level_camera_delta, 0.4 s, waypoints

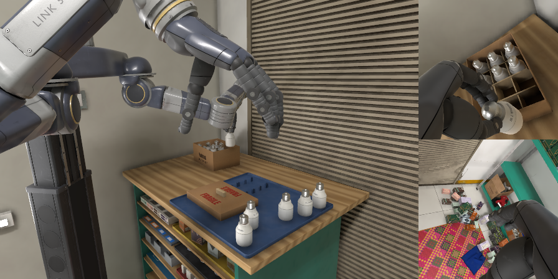R 21 75 361, 0 100 0, 98 0 -21, 96, tips 15 -12 123, 21 106 124, 4 106 125, -13 107 122, -28 104 102. L 92 300 1350, 6 100 5, 60 0 -80, 19, tips 15 -29 124, 23 -63 125, 6 -64 125, -10 -43 56, -22 -42 51. Base. Camera 510, -1 25 97, 100 4 0

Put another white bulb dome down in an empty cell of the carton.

R500499501500500500500 L485503611501494499485t500490498i499505499m500505498r499500501l501501501 B500500500
